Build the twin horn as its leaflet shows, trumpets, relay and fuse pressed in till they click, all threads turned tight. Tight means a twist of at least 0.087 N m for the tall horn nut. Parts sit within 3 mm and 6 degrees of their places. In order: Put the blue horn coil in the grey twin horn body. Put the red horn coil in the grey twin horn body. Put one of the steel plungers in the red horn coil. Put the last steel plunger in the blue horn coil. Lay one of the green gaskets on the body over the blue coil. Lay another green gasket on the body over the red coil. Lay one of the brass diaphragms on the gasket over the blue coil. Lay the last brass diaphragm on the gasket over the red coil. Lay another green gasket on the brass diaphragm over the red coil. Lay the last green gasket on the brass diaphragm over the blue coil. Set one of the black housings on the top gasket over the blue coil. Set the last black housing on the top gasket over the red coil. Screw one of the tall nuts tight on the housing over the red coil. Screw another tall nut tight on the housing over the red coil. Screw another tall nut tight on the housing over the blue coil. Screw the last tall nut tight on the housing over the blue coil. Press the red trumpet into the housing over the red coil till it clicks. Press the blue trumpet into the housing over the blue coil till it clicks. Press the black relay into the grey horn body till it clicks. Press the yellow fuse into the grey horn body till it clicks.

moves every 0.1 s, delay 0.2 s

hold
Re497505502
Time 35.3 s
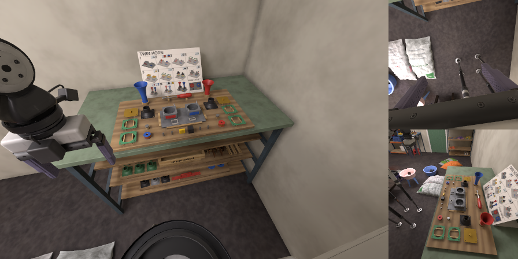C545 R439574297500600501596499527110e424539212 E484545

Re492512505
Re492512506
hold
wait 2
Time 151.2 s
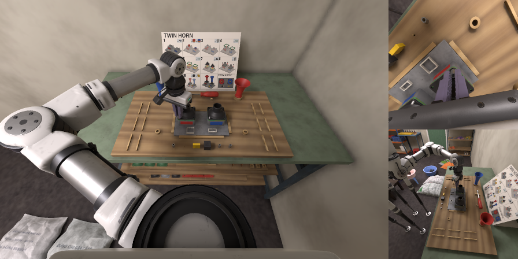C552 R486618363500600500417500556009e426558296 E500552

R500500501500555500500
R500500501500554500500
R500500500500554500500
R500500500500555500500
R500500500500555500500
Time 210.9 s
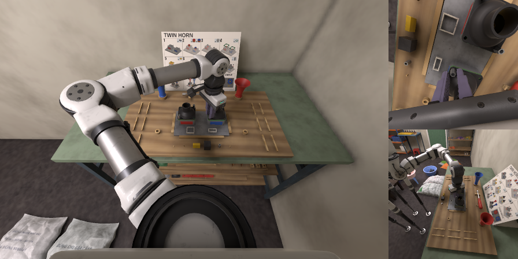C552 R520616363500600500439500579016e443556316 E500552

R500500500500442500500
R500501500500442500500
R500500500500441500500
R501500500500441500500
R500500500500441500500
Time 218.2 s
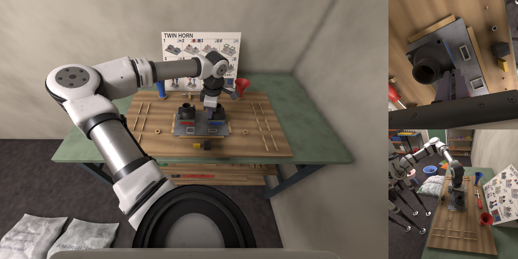C552 R520618363500600500479500402009e445547314 E500552

hold
R500500500500524500500
R500500500500549500500
R500500500500559500500
R500500500500559500500
R500500500500559500500
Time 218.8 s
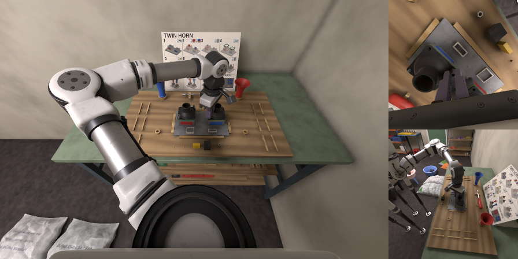C552 R520618363500600500437500422009e444549315 E500552

R500500500500560500500
R500500500500560500500
R500500500500559500500
R500500500500559500500e497514501
R500500500500560500500
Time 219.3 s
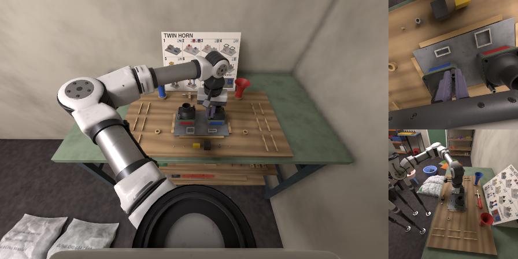C552 R520618363500600500402500521009e443555316 E500552

R499500500500560500500
R499500500500559500500
R499500500500559500500
R499500500500560500500
R499500500500560500500
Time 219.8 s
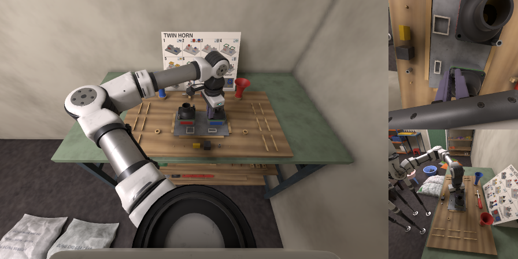C552 R520618363500600500475500597009e443561317 E500552

R499500500500559500500
R499500500500559500500
R499500501500560500500
R499500501500560500500
R499500501500557500500
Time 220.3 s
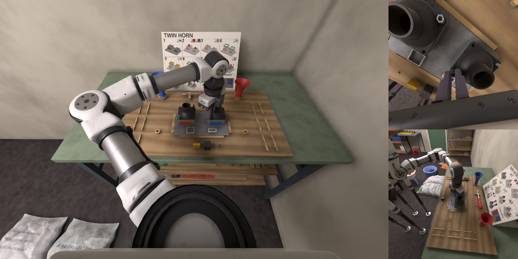C552 R520618363500600500575500566009e443564317 E500552

R499500501500544500500
R499500501500530500500
R499500501501520500500
R499500501501514500500
R499500501500508501500
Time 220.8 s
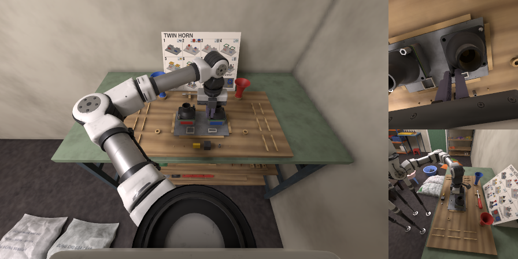C552 R520618363500600499600500491009e443567318 E500552

hold
hold
R499500501501500500510
R499500501501500500507
hold
